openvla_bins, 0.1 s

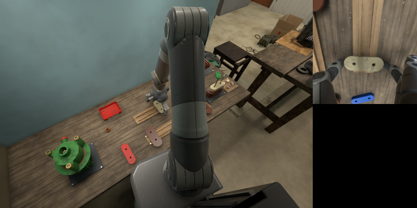R 20 11 1000, 0 57 82, -55 -69 47, 111, tips 0 -71 176, 30 119 162, 0 63 178, -30 121 160. Base. Head -23 55. Camera 853, 0 -57 -82

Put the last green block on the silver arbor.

128 127 127 128 128 128 158 128 128 128 128 125 131 128 128 128 128 125 131 128 128 128 128 128
